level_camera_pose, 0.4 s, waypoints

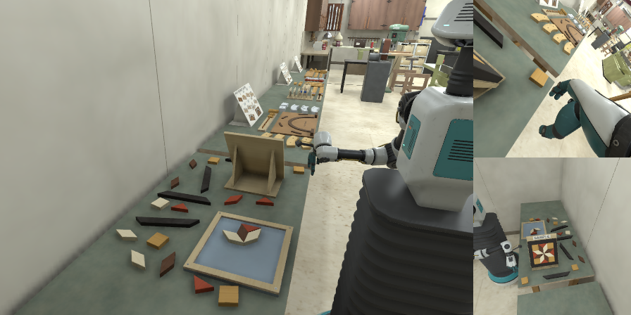R 388 660 1254, 0 100 -1, 15 1 99, 67, tips 15 5 124, 24 88 126, 6 88 125, -10 40 66, -21 40 59. Base. Camera 745, 1 43 90, 100 -1 0
R597665563500600499515501599067t500500500i500500500m500500500r500500500l500500500 B500500500

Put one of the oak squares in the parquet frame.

R589667595500600500518500598068t500499500m500501500
